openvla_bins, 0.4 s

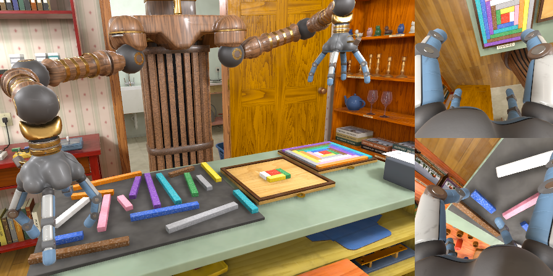R -336 202 677, 4 96 27, 95 -13 29, 93, tips 0 -56 179, 146 0 158, 0 56 179, -146 0 157. L 537 -245 1212, 4 96 27, -59 24 -77, 195, tips 0 110 179, 110 0 179, 0 -110 179, -110 0 179. Camera 418, -4 -96 -27

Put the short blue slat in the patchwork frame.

127 136 131 128 128 128 121 128 128 128 128 128 128 128 128 128 128 128 128 128 128 128 128 128 128 255 128 128 128 128 128 128 128 128 128 128 128 128
